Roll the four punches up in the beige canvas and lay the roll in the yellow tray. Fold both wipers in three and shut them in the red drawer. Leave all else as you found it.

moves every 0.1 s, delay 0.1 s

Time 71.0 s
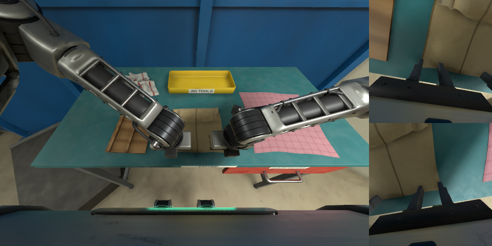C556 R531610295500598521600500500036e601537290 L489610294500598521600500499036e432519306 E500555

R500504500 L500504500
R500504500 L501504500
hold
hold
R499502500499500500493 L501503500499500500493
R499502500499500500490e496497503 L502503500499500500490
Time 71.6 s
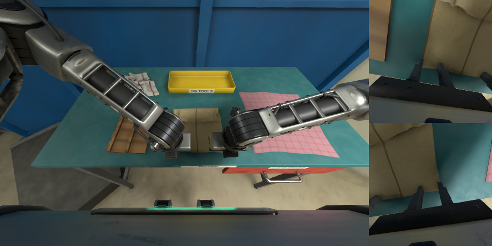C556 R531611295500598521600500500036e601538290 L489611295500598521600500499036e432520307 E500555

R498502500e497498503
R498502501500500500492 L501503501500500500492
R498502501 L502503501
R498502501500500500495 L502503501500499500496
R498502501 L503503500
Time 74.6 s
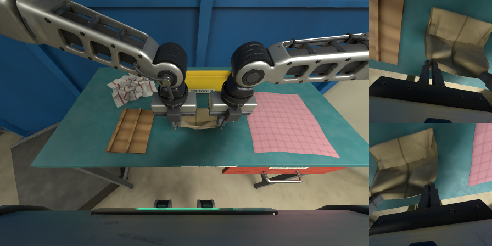C556 R529588309500600508600500500003e600525291 L492588309500600509600500500008e425509303 E500555

R500490527496500500500 L500491526496500500500
R500491527497500500500 L500491527496500500500
R500491526497500500500 L500491527496500500500
R500492526496500500500 L500492526497500500500
R500497526496500500500 L500498525497500500500
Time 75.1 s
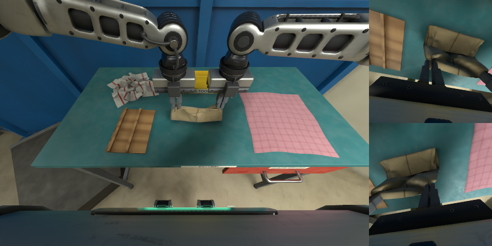C556 R529582323500600501600500500003e596523293 L492583324500600501600500500008e425510303 E500555

R500503525496500500500 L500503524496500500500
R499506524497500500500 L500505524496500500500
R500506524497500500500 L500506524497500500500
R500506524497500500500 L500506524497500500500
R500506523496500500500e482502509 L500507524496500500500
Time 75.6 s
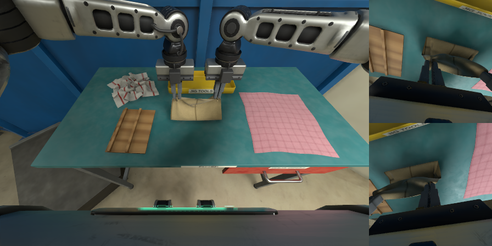C556 R530584337500600494600500500003e589524298 L492584336500600494600500499008e429515305 E500555

R500510520497500500500 L500510521497500500500
R500513517498500500500 L500513516497500500500
R500515515497500500500 L500514515498500500500
R500515515497500500500 L500515515498500500500
R500515515497500500500 L499515515497500500500
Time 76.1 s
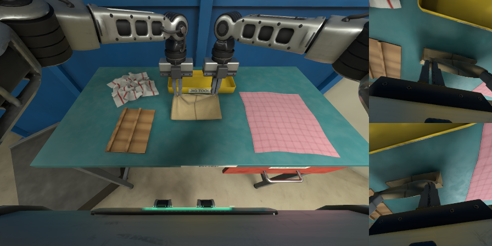C556 R529590346500599487600500500003e581527302 L492590346500599488600500499008e437522307 E500555

R500514513 L500514514497499500500
R500508508499500499500 L500509508
R500503503 L500503502500500500500
hold
hold
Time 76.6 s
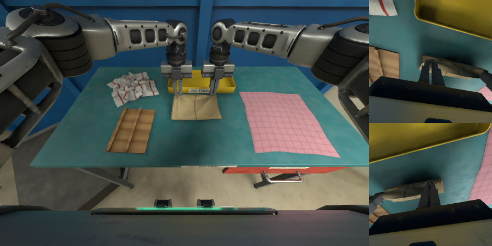C556 R530594351500599484600500500003e575531304 L492594351500599484600500500008e443527308 E500555

hold
hold
hold
R501502502500500501513 L499502502500500500508
R501504504500500501522 L499505504500500500517
R502504504 L498505504
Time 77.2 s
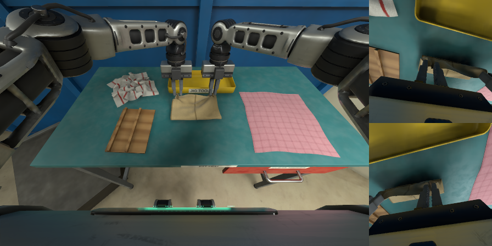C556 R530594351500599485600500500008e575531304 L492594351500599485600500500016e443527308 E500555

R502502503500500500509 L497502503500500500509
R503501502 L496500502
R503500501 L497500502
R502496500 L497496501
R501492499500500500503 L497491500501500500500
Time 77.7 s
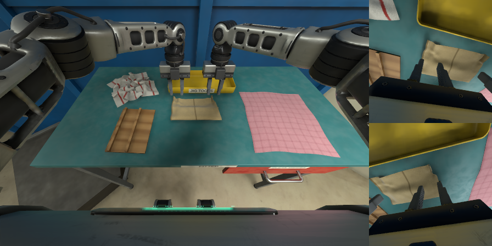C556 R531595353500599484600500500034e574532304 L491596353500599484600500500034e444528308 E500555

R500489499500496500500 L497487500
R500489499501491500505 L497485500501500500500
R499489498501487501500 L495484499501500500500
R499489497501485501504 L493484498501500500503
R498489496501484501500 L490484498501500500500
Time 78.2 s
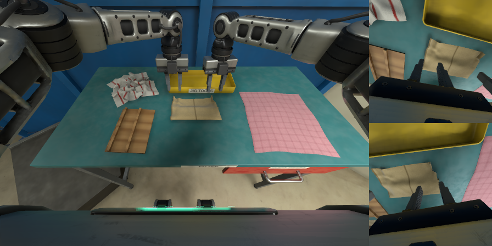C556 R531590352501599485599501511042e575529304 L489589353500599486600500500034e440524308 E500555

R497490496501484501505e502491499 L486486497502500500500e484485498
R494492495501483501500 L483488496
R492494493501483502505 L481491495502500500500
R491497492501483502500 L479496494
R490499493502482501505 L477498493501500500500
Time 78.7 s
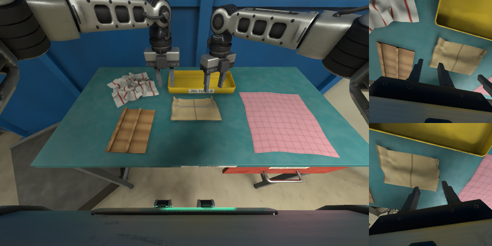C556 R528586349502599488590503544056e577526303 L480582351500599490600500500037e431518306 E500555

R489501493502482501500 L477499493501500500503
R489503493501482502505 L477500493502500500500
R490505493501482502500 L477500494502500500500
R490505493501482501505 L476500494502500501500
R490505493501483501500e497499501 L476500493
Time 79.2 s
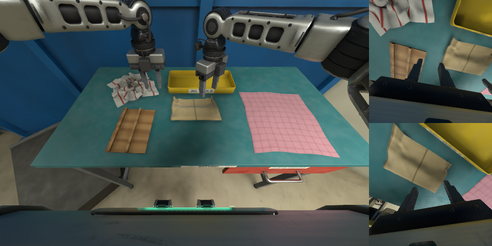C556 R523587345503600492570503571071e576527303 L468582347500600493600500500040e417516302 E500555

R490505493501483502504 L477500493502500500500
R491505493502483502500 L478500493
R490504493502483501505 L479500493501500500503
R490504493501483501500 L479500494501500500500
R490505494501483501504 L479500495502500500500
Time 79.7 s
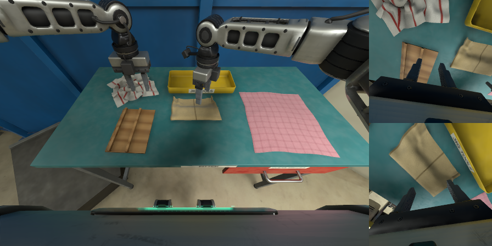C556 R517589342503600496544502590080e576528304 L456582344500600496600500500043e406515297 E500555

R491505494501483502500 L481501495
R491504494501484502504 L483500495501500500500
R491504494501485501500 L484500495501500500500
R491504494501485501504 L485500495501500500500
R492504494501486501500e498500501 L486500496501500500500
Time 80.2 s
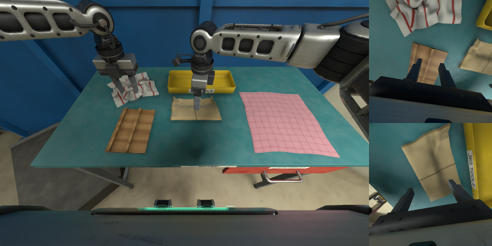C556 R512592338501600499516501599092e575529304 L446582341500600499600500500043e397515291 E500555

R493503495501487501500e498499501 L489500497
R495502497501492501500e499499500 L494500498
hold
R501500500500500500500 L500500500
R501500500
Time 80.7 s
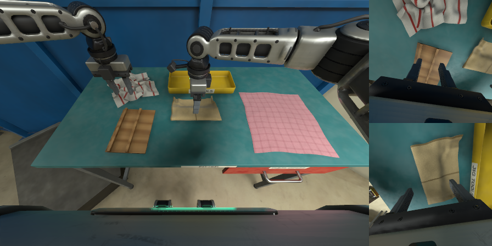C556 R510593337500600500500500600092e574530304 L442582340500600500600500500043e394516288 E500555

R500500500
hold
R500503500
R500508500
R499513500
R499517500
R499519499
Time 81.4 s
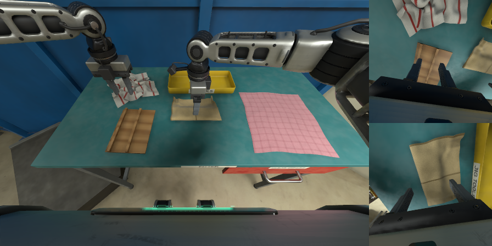C556 R510596337500600500501500600092e573531304 L442582340500600499600500500043e394516288 E500555

R499520499
R499520500
R499520500
R498517500
R499515500
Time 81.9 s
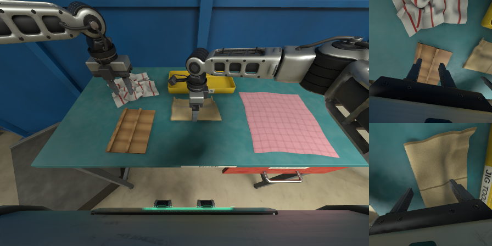C556 R509607336500600500501500600092e572537304 L442582340500600499600500500043e394516288 E500555

R500510500
hold
hold
R500500500500500500492
hold
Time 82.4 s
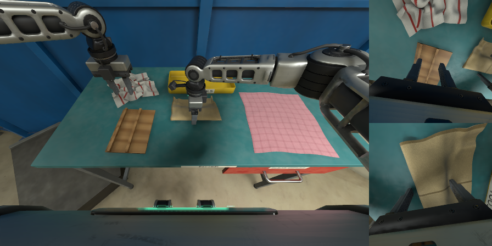C556 R509611336500600500501500600092e571540304 L442582340500600499600500500043e394516288 E500555

hold
hold
R500500500500500500492
hold
R500500500500500500492
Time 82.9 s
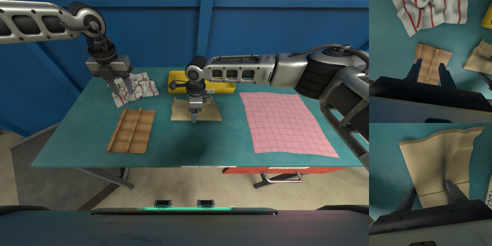C556 R509611336500600500501500600076e571540304 L442582340500600499600500500043e394516288 E500555

hold
R500500499500500500490
R500500499500500500490
R500500500
R500500500500500500490
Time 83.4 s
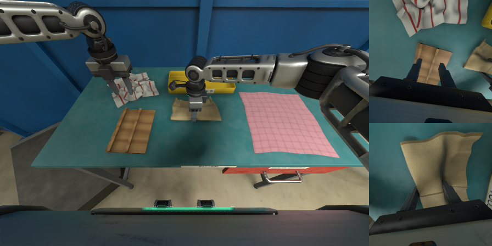C556 R509611336500600500501500600059e571540304 L442582340500600499600500500043e394516288 E500555

hold
hold
hold
R500500500500500500490
R500500500500500500490
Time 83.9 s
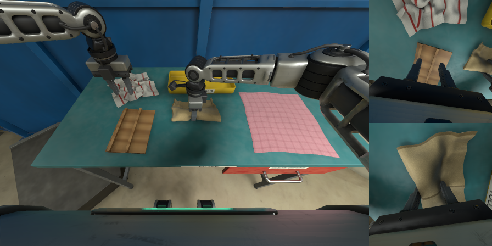C556 R509611336500600500501500600049e571540304 L442582340500600499600500500043e394516288 E500555

R500500500500500500490
hold
hold
R500501500500500500497
hold
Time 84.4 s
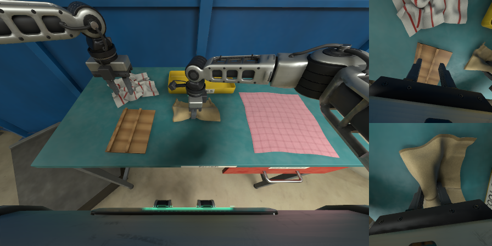C556 R509611336500600500501500600032e571540304 L442582340500600499600500500043e394516288 E500555

hold
R500500500499500500490
R500500500499500500490
R500500500500500500490
R500500500500500500490
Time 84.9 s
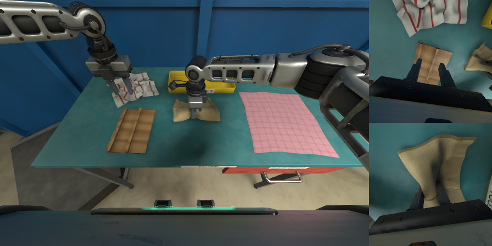C556 R509611336500600500500500600030e571540304 L442582340500600499600500500043e394516288 E500555

R500500500500500500490
hold
hold
hold
hold
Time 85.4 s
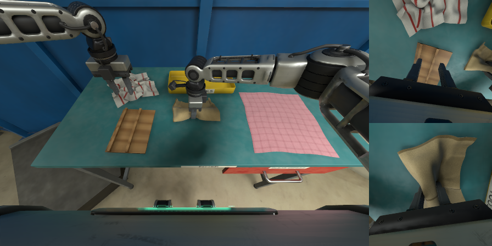C556 R509611336500600500500500600030e571540304 L442582340500600499600500500043e394516288 E500555

hold
hold
hold
hold
hold
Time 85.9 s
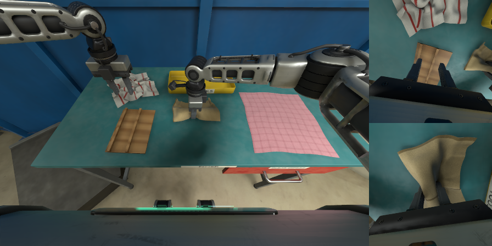C556 R509611336500600500500500600030e571540304 L442582340500600499600500500043e394516288 E500555

hold
hold
hold
hold
hold
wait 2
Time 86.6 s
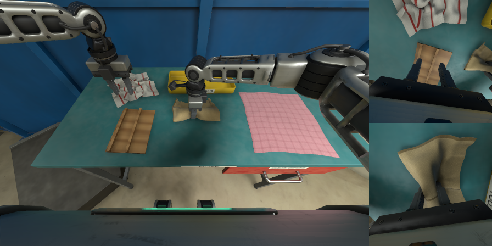C556 R509611336500600500500500600030e571540304 L442582340500600499600500500043e394516288 E500555

hold
hold
hold
hold
hold
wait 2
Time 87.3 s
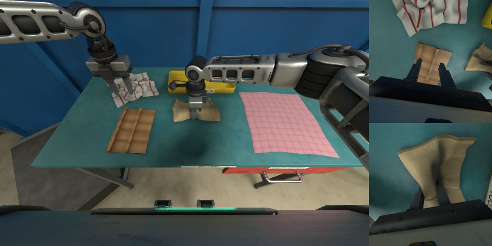C556 R509611336500600500500500600030e571540304 L442582340500600499600500500043e394516288 E500555

hold
hold
hold
hold
hold
hold
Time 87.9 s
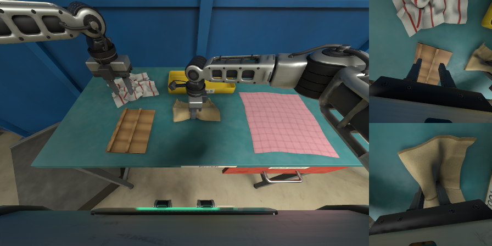C556 R509611336500600500500500600030e571540304 L442582340500600499600500500043e394516288 E500555

hold
R500497500
R500493500
R500488500e501491501
R500483500e502488501
R500480501
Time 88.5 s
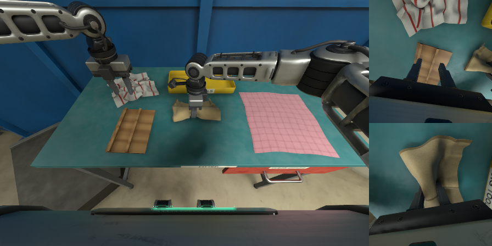C556 R509609336500600500500500600030e572538304 L442582340500600499600500500043e394516288 E500555

R500479502
R501477504
R501477505
R501479507
R502481509
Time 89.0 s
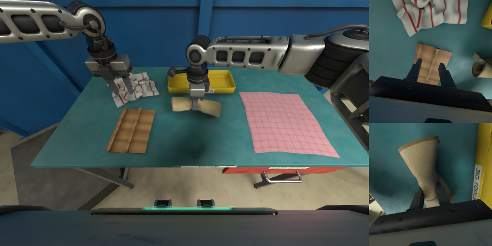C556 R509597338500600500500500600030e572533304 L442582340500600499600500500043e394515288 E500555

R502484510
R501486510
R501489508
R502492506
hold
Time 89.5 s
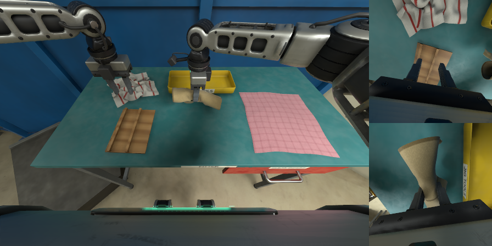C556 R510591343500600500500500600030e571530305 L442582340500600499600500500043e394515288 E500555

hold
hold
hold
R500498500
hold
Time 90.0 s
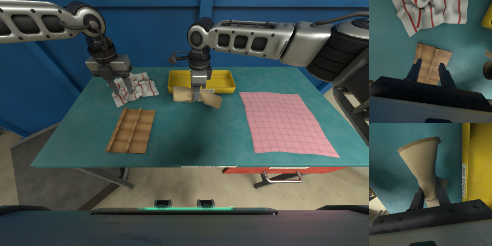C556 R510591343500600500500500600030e571529305 L442582340500600499600500500043e394515288 E500555

hold
hold
hold
hold
hold
